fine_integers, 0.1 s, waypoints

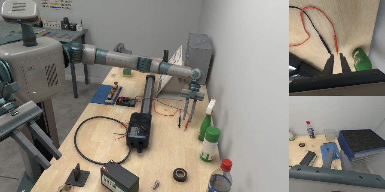R 733 -322 1251, 80 15 -58, 18 -98 0, 27. L 750 478 955, 17 -49 -85, 95 32 1, 24. Base. Camera 1175 -521 1721, -51 69 -51, 78 62 6
73271,-32242,125122,-27109,-2491,-13965,2718,75016,47813,95526,15490,21601,-4298,2421,0,0,0

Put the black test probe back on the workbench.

73280,-32247,125112,-27106,-2484,-13960,2718,70359,45161,102694,15515,21573,-4358,2421,-4,1,-11
